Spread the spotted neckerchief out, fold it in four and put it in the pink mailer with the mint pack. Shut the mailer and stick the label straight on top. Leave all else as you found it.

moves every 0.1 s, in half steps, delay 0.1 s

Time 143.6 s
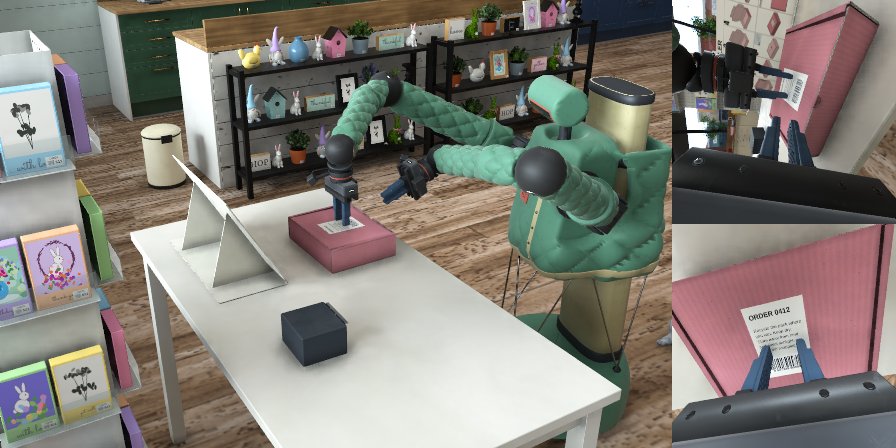C525 R499719724500600500451500587034e539653843 L528706732419538455533593519012e616652644

R537510522 L503496503
R516522510
R505518503
R503500501
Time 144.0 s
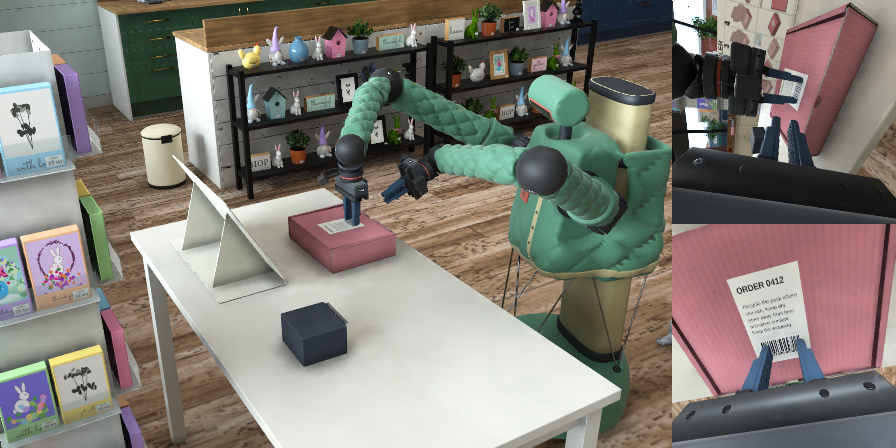C525 R505722728500600500451500587034e539652849 L529706732419538455533593519012e616652644

R501486502
R501470502
R503472503
R503486503
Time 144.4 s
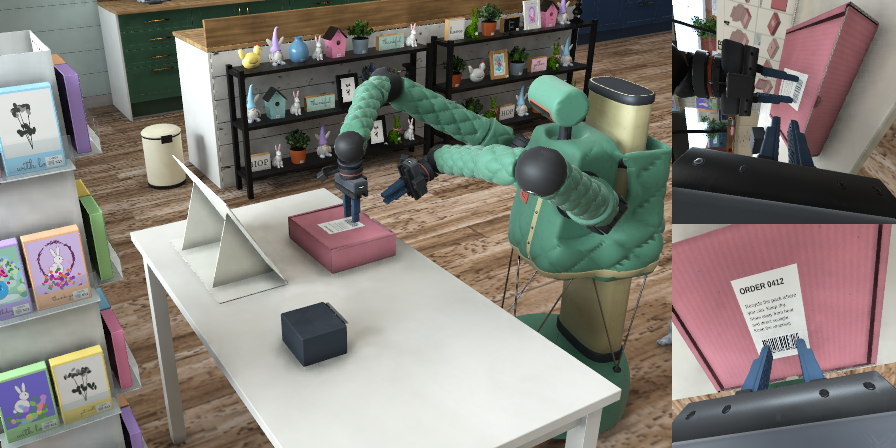C525 R505718728500600500451500587034e540651849 L528706732419538455533593519012e616652644

hold
hold
L501498502
hold
R503496501
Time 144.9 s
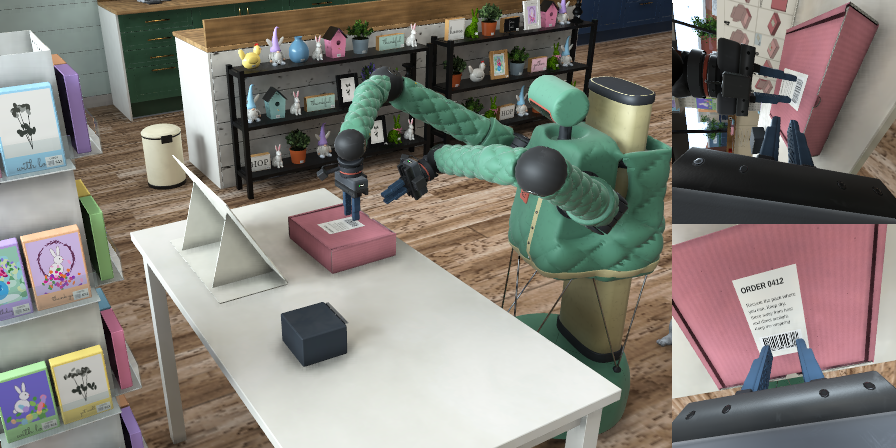C525 R505718728500600500451500587034e540650849 L528706732419538455533593519012e616652644

hold
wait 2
R490466516500500500540 L516482491500500500540
R481434531500500500540e508486512 L531466477500500500540
R477412539498500501540 L539454471500500500540
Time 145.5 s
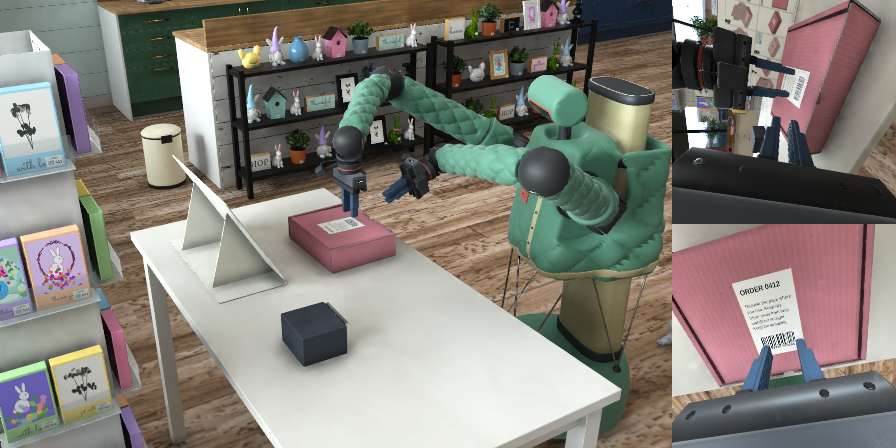C525 R503713730500600500451500587042e540650850 L530704730419538455533593519014e618651643

R476408542500500500527 L542454467500500500540
R472414543 L538458469498500501534
R474424538500500500500 L532464471e548502472
R481436531 L527468479
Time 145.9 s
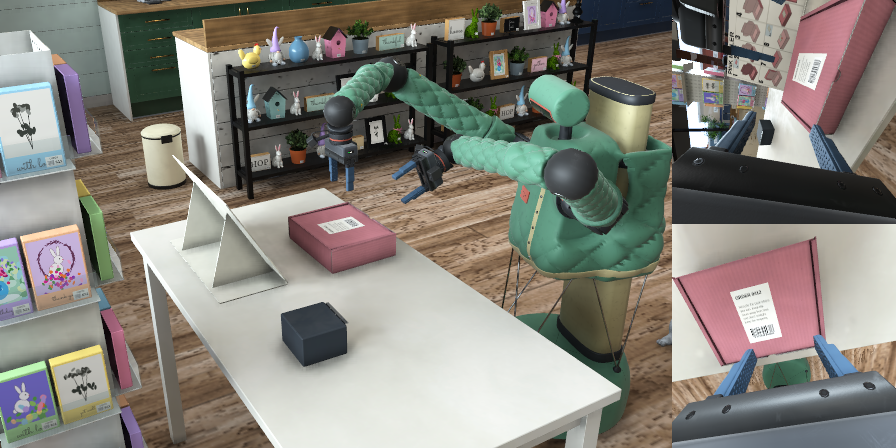C525 R499697737500600500451500587080e544644855 L538696724419537455532593518075e630651635

R487450525 L522474484
R492472515 L514484491
R497490505
hold
